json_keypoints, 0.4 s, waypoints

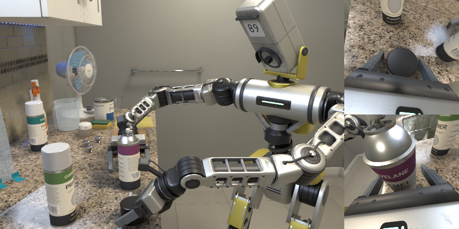R 525 -261 73, 59 70 -41, 76 -65 0, 101. L 623 -152 21, 33 -70 -63, -90 -43 0, 90. Camera 1041 359 464, -73 -63 -27, -66 76 0
{"right": {"points": [454.0, -344.8, 122.0, 478.5, -222.1, 73.1, 570.8, -300.0, 73.0]}, "left": {"points": [583.3, -67.9, 97.1, 573.0, -175.5, 21.3, 672.5, -128.6, 21.1]}}

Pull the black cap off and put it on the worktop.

{"right": {"points": [415.7, -390.1, 141.5, 440.0, -267.4, 92.6, 532.3, -345.3, 92.2]}, "left": {"points": [565.3, -29.4, 148.2, 554.9, -137.0, 72.4, 654.5, -90.2, 72.1]}}
